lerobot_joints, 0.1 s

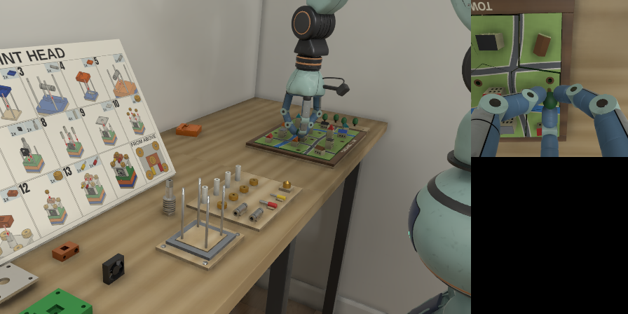R joints 17 21 123 5 29 -81, 363 -119 67, -1 0 -100, 51 86 0, 11, tips 0 -13 147, 12 7 147, -13 8 146. Torso joints 269. Base. Camera 10 850 380, 45 -82 -36, -86 -50 7
{"j1.pos": 17.3, "j2.pos": 20.7, "j3.pos": 123.2, "j4.pos": 4.9, "j5.pos": 28.6, "j6.pos": -81.0, "grip.pos": 8, "thumb_x.pos": 0.0, "thumb_y.pos": -12.7, "thumb_z.pos": 146.6, "index_x.pos": 11.9, "index_y.pos": 6.7, "index_z.pos": 147.1, "middle_x.pos": -12.8, "middle_y.pos": 7.7, "middle_z.pos": 146.4, "t1.pos": 269.1, "forward.pos": 0.0, "left.pos": 0.0, "turn_left.pos": 0.0}

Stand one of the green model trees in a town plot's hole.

{"j1.pos": 17.3, "j2.pos": 21.7, "j3.pos": 123.5, "j4.pos": 5.4, "j5.pos": 27.3, "j6.pos": -81.4, "grip.pos": 0, "thumb_x.pos": 0.0, "thumb_y.pos": -6.9, "thumb_z.pos": 143.9, "index_x.pos": 4.7, "index_y.pos": 2.6, "index_z.pos": 143.5, "middle_x.pos": -5.3, "middle_y.pos": 3.1, "middle_z.pos": 142.9, "t1.pos": 269.1, "forward.pos": 0.0, "left.pos": 0.0, "turn_left.pos": 0.0}
